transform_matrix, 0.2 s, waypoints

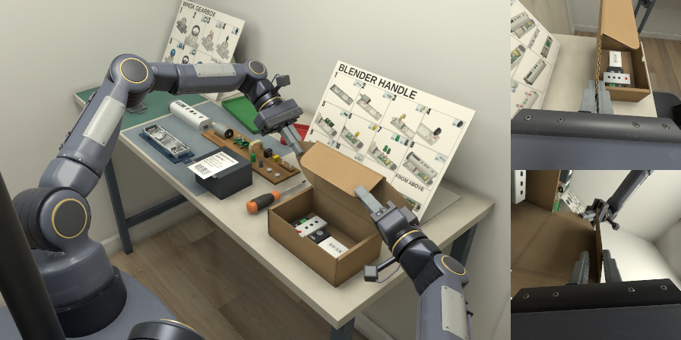R 582 -83 184, 22 97 14, -51 -1 86, 21. L 630 154 166, 1 -82 -58, -100 -1 -1, 3. Base. Camera -49 -554 766, 50 66 -56, 78 -62 -3
right matrix: -0.834 -0.506 0.220 0.582 0.262 -0.011 0.965 -0.083 -0.486 0.863 0.141 0.184; gripper: 0.021
left matrix: -0.004 -1.000 0.010 0.630 -0.578 -0.006 -0.816 0.154 0.816 -0.009 -0.578 0.166; gripper: 0.003
base: 0.000 0.000 0.000

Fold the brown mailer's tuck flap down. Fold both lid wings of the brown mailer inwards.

right matrix: -0.835 -0.504 0.221 0.581 0.261 -0.010 0.965 -0.084 -0.484 0.864 0.140 0.184; gripper: 0.020
left matrix: -0.001 -1.000 0.007 0.630 -0.574 -0.005 -0.819 0.153 0.819 -0.005 -0.574 0.166
